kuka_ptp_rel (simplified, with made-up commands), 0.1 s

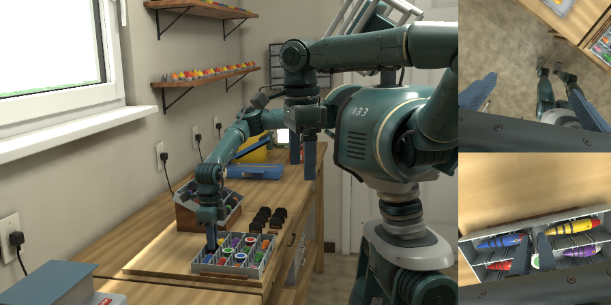R joints 86 28 -108 88 -93 70 -98, 485 -123 56, 0 1 -100, -36 -93 -1, 12. L joints -6 127 31 123 -47 87 -136, 314 274 375, 0 0 -100, 0 -100 0, 110. Torso joints 498. Base. Camera 517 1134 603, -7 -97 -22, -100 8 -5

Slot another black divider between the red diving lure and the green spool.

R: PTP_REL {A1 0.46, A2 0.19, A3 0.21, A4 0.40, A5 0.28, A6 0.44, A7 0.08}
